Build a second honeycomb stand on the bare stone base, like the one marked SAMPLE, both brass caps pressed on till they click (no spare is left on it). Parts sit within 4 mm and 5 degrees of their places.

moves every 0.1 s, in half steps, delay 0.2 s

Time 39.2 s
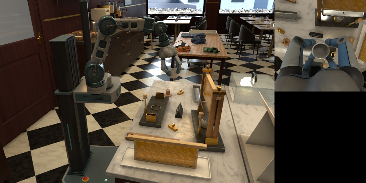C524 R553604552532595494426520435047t500469657i533500657m500535657r466500657e461537549

R478542511498478504500i478499491m498477490r524499490
R472554513498472504500i478499491m498477490r524499490
R470558514500468503500i478499491m498477490r524499490
R470558514498464501500i478499491m498477490r524499490
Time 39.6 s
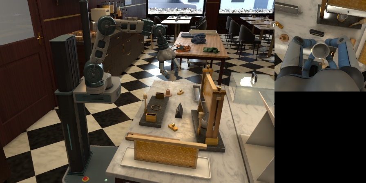C524 R550610554530595496433518428047t500469657i533500657m500535657r466500657e459537548

R469554513497464500500i478499491m498477490r524499490
R471552512494466499500i478499491m498477490r524499490
R473552512493466498500i478499491m498477490r524499490
R475550513493466501500i478499491m498477490r524499490
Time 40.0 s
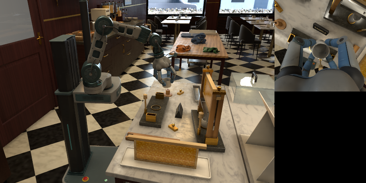C524 R543622557530595502454516413047t500469657i533500657m500535657r466500657e456537548

R475550513493466504500i478498491m498477490r524498490
R473550512492466506500i478498491m497477490r524498490
R473550512494466508500i478498491m497477490r524498490
R475550513496466511500i478498491m497477490r524498490
